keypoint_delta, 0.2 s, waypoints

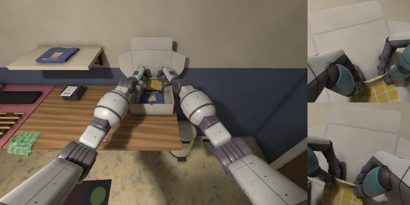R 41 557 855, -44 72 54, -3 -62 79, 0, tips 21 50 155, 30 69 155, 5 68 155. L -49 556 855, 38 73 57, -1 62 -78, 0, tips 21 -50 154, 29 -68 156, 6 -66 155. Base. Head 0 43. Camera 1505, 0 68 73, 100 0 0

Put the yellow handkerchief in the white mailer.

R501515492500502495500503496t502521493i499488495m501494498 L500514492500502495500503496t502480493i499514495m500506497 B500500500 E499500
